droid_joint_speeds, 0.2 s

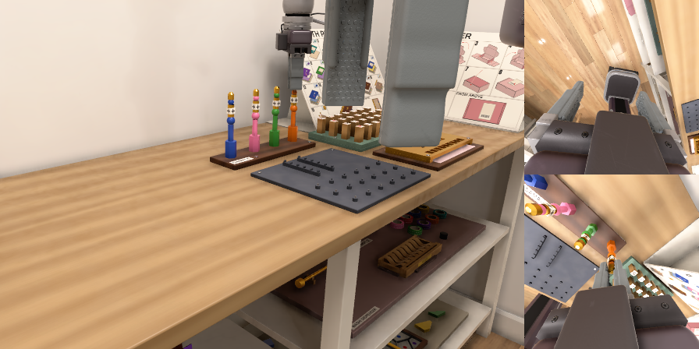R joints 58 56 23 56 -1 45 -58, 330 -623 143, -1 0 -100, 0 -100 0, 12. L joints 1 16 44 77 0 43 -1, 470 197 254, 0 0 -100, 0 -100 0, 94. Torso joints 835. Base. Camera 576 457 303, -15 -93 -33, -99 15 3

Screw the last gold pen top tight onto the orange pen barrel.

[0.00, 0.04, -0.03, -0.04, 0.01, 0.05, 2.05, 0.91, 0.00, 0.00, 0.00, 0.00, 0.00, 0.00, 0.00, 0.00, 0.000, 0.000, 0.000, 0.00]
